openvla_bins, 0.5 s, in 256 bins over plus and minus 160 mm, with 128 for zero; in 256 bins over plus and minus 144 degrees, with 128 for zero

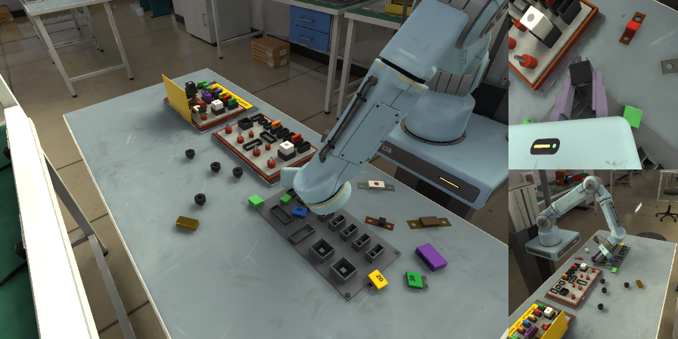R 145 14 727, 13 -8 99, 99 3 -13, 27. Base. Camera 533, -6 -76 -65

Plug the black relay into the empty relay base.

119 85 104 124 129 130 0 128 128 128
